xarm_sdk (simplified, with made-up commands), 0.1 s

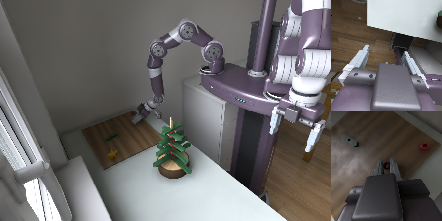R 411 -465 818, 56 -44 -70, -62 -79 0, 21. L 282 346 1117, 0 0 -100, 0 -100 0, 94. Base. Camera 842 544 1529, -47 -71 -52, -81 58 -6
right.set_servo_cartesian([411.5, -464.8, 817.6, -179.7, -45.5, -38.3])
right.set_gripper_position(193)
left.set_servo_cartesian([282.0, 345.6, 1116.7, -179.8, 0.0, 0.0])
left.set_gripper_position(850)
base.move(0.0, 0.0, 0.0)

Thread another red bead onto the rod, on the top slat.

right.set_servo_cartesian([416.5, -447.6, 841.1, -179.7, -45.5, -36.0])
right.set_gripper_position(121)
left.set_servo_cartesian([281.8, 345.6, 1116.7, -179.8, -0.1, 0.0])
base.move(0.1, 0.2, 0.0)
